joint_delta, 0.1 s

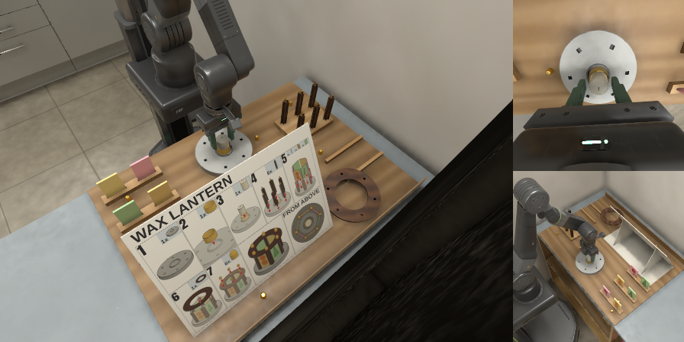R joints 0 31 108 0 41 0, 439 -64 78, 0 0 -100, 0 -100 0, 48. Torso joints 462. Base. Camera 944 -339 760, -44 35 -83, 61 79 1

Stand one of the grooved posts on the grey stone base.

R497469489500542510500
